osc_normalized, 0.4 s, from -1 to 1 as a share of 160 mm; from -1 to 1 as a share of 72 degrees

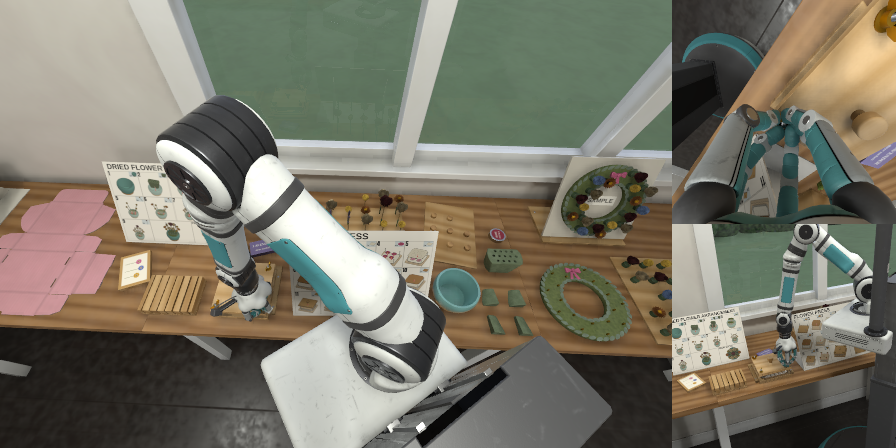R 384 185 78, 0 -1 -100, 67 -74 0, 13, tips 0 -17 147, 11 -10 149, 16 -1 145, 8 6 141, -8 0 142. Base. Camera 3 151 942, 49 -30 -82, -52 -86 0

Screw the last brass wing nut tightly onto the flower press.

[0.006, 0.002, -0.002, 0.000, 0.000, 0.108, 0.70, 0.000, -0.044, 0.025, 0.091, -0.031, 0.038, 0.060, 0.083, 0.043, -0.096, 0.099, 0.044, -0.065, -0.024, 0.031, 0.000, 0.000, 0.000]
